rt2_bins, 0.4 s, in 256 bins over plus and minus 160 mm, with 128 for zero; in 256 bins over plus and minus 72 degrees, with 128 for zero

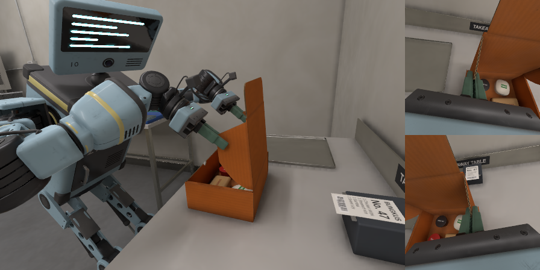R 630 -114 207, 77 12 -62, 17 -99 2, 3. L 625 148 200, 77 -10 -62, -14 -99 -1, 2. Base. Camera 794 -556 376, -42 86 -30, 91 41 -8

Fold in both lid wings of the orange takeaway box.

0 115 138 118 133 123 106 254 116 117 119 124 123 151 255 128 128 128
